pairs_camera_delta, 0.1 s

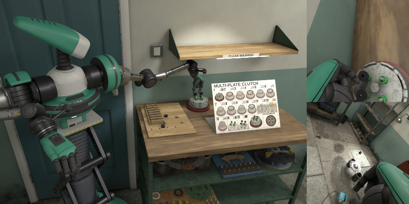R -251 218 740, 10 93 36, 80 14 -58, 5, tips 15 32 125, 16 61 126, 7 43 74, -10 40 66, -21 39 59. L 310 -77 1696, -16 93 32, -74 9 -66, 26, tips 15 -19 124, 15 -75 125, 6 -43 74, -10 -40 66, -22 -39 59. Base. Camera 801, 0 -90 -44

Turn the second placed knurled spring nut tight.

R: position x=+0 y=+0 z=+0 grip=+1 thumb thumb_x=+0 thumb_y=+0 thumb_z=+0 index index_x=+1 index_y=+0 index_z=+0 middle middle_x=+0 middle_y=+0 middle_z=+0 ring ring_x=+0 ring_y=+0 ring_z=+0 little little_x=+0 little_y=+0 little_z=+0 | L: position x=+10 y=+4 z=+1 rotation rx=+0.0 ry=+0.0 rz=-0.1 grip=-1 thumb thumb_x=+0 thumb_y=+0 thumb_z=+0 index index_x=+0 index_y=+0 index_z=+0 middle middle_x=+0 middle_y=+0 middle_z=+0 ring ring_x=+0 ring_y=+0 ring_z=-1 little little_x=+1 little_y=+0 little_z=-1 | base forward=+0 left=+0 turn_left=+0.1
